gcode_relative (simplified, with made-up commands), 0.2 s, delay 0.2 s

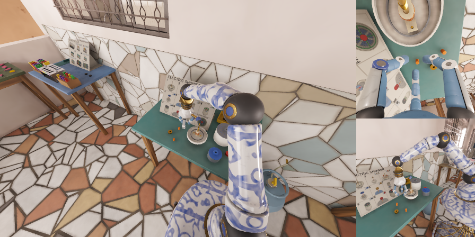R 495 294 921, -2 -1 -100, -57 82 1, 34, tips 0 -25 146, 22 13 146, -21 12 146. Base. Camera 14 177 1528, 63 22 -75, 33 -94 0

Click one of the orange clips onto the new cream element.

G91 G1 X3.8 Y13.2 Z-20.2 A0.2 B0.4 C-2.3 S34.2
